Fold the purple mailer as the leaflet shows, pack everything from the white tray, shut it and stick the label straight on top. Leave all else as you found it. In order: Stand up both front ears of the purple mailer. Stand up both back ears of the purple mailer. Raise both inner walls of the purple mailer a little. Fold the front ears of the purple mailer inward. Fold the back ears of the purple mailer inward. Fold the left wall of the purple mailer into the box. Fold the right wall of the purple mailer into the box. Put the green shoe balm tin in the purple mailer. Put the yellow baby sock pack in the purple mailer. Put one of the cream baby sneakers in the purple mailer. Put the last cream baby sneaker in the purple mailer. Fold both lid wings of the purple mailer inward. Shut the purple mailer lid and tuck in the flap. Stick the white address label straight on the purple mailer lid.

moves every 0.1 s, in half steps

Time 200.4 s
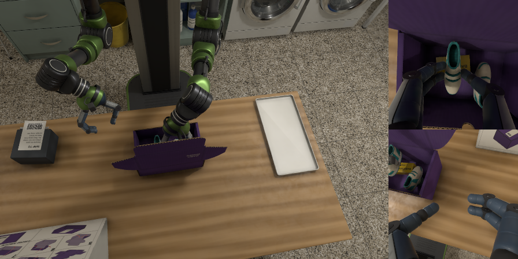C565 R434720350526581447412498453048t500467629i512532630m488532631e414713448 L497738339507594466402501482025t500520645i512480646m488478647e521706444

L500534502t500486496m500515495
L500516502
hold
hold
hold
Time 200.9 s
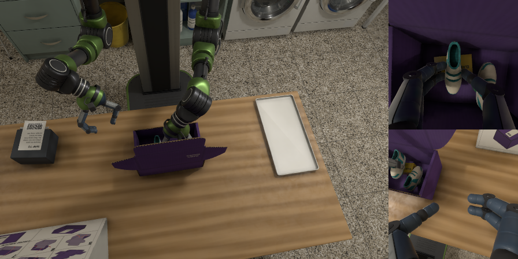C565 R433720350526581447412498453048t500467629i512532630m488532631e414713448 L497741339506594466402500482025t500521645i512481646m488479646e521707445

Lt500488496i500510497m500510496
Lt500496499i500503499m500504499
Lt500501500i500499500m500499500
Lt500502500i500498500m500498500
Lt500503500i500497500m500497500
Lt500504500i500496500m500496500
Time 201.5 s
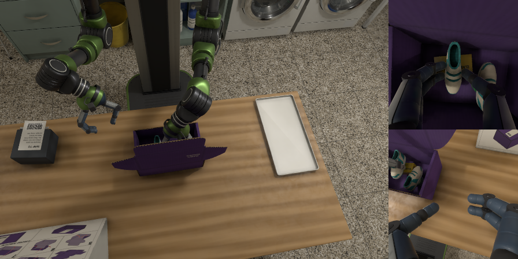C565 R433720350526581447412498453048t500467629i512532630m488532631e414713448 L497741339506594466402500482030t500524645i512478647m488477647e521707445

Lt500504500i500495500
hold
hold
hold
L500492502
L500456502
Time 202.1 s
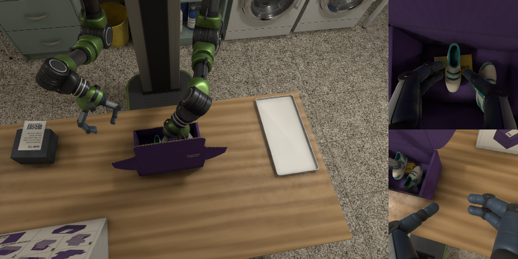C565 R433720350526581447412498453048t500467629i512532630m488532631e414713448 L497741339506594466402500482037t500528646i512474647m488473647e521707445

L503416503
L515388511500502498500
L534386521497506497500
L564410538494512493500
L590440553492516492500
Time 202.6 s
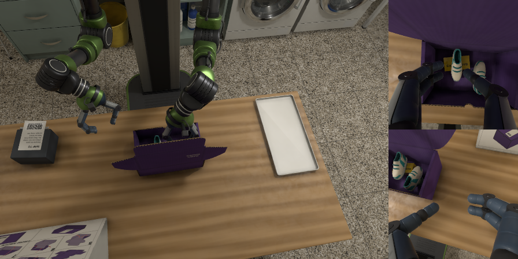C565 R433720350526581447412498453048t500467629i512532630m488532631e414713448 L501722341507593464401502485038t500528646i512474647m488473647e522706442

L609462563489518488500
L616472567487520489500
L621476568487522487500
L619480570487522489500
L618490575484522493500
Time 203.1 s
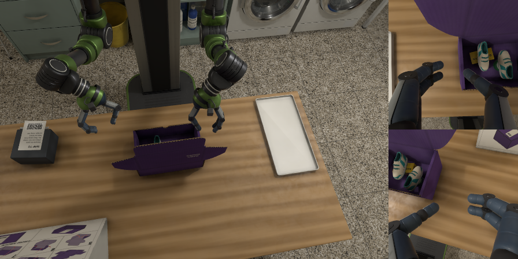C565 R434720350526581447412498453048t500467629i512532630m488532631e414713448 L524716354508589455400508499038t500528646i512474647m488473647e528709452

L615502580482522500500
L609520587478524509500
L595530589477524516500
L565526567481516515500
L534514539
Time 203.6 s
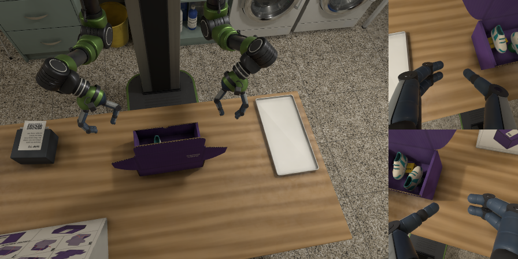C565 R434720350526581447412498453048t500467629i512532630m488532631e414713448 L544719369495582442401504513038t500528646i512474647m488473647e531713468

hold
hold
hold
hold
hold
